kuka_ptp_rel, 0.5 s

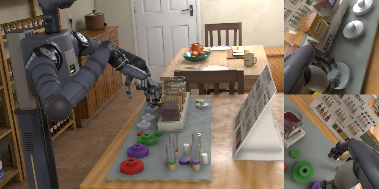R joints 51 57 -34 132 59 -95 44, 465 -228 224, 1 0 -100, 98 18 0, 56, tips 15 10 124, 24 80 125, 6 84 125, -10 40 67, -21 39 60. L joints 43 67 -62 123 60 -49 11, 442 208 47, 0 0 -100, -72 69 0, 19, tips 15 -29 124, 24 -64 125, 6 -62 125, -10 -40 66, -22 -39 60. Torso joints 673. Base. Camera 753 -1741 669, -17 95 -28, 98 16 -8

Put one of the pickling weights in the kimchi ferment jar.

R: PTP_REL {A1 -4.70, A2 -11.39, A3 -11.81, A4 3.79, A5 -8.95, A6 5.45, A7 -6.07}
R: GRIP(37.9)
R: SET_thumb({thumb_x 0.0, thumb_y 5.3, thumb_z 0.0})
R: SET_index({index_x -0.1, index_y -3.7, index_z 0.2})
R: SET_middle({middle_x 0.0, middle_y -7.1, middle_z 0.1})
L: PTP_REL {A1 -0.02, A2 0.05, A3 0.01, A4 0.01, A5 0.03, A6 0.05, A7 -0.03}
L: GRIP(16.1)
L: SET_thumb({thumb_x 0.1, thumb_y 4.2, thumb_z 0.1})
L: SET_index({index_x 0.1, index_y 7.1, index_z 0.2})
L: SET_middle({middle_x 0.0, middle_y -0.8, middle_z 0.6})
